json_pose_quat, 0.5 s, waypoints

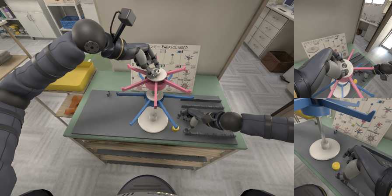R 415 -177 68, -11 49 -87, 97 22 0, 40, tips 15 9 125, 15 84 125, 6 44 74, -10 40 66, -21 39 60. L 470 -31 358, -21 -61 -76, -94 33 0, 13, tips 16 -28 124, 15 -67 125, 7 -45 62, -10 -43 55, -22 -42 51. Base. Head 0 51. Camera 126 0 627, 63 0 -78, 0 -100 0
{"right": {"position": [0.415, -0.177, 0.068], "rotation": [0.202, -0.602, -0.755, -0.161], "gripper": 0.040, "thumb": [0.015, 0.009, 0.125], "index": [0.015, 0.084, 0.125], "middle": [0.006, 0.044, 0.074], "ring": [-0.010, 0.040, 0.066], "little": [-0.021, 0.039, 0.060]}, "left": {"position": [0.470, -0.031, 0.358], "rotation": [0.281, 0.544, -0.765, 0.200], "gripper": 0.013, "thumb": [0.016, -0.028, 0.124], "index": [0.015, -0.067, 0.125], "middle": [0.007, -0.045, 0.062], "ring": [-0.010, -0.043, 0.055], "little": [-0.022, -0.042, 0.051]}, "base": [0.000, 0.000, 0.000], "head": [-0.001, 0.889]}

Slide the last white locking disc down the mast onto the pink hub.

{"right": {"ring": [-0.010, 0.040, 0.065]}, "left": {"position": [0.469, -0.031, 0.349], "gripper": 0.000, "thumb": [0.016, -0.040, 0.121], "index": [0.016, -0.056, 0.123], "ring": [-0.010, -0.043, 0.056]}}
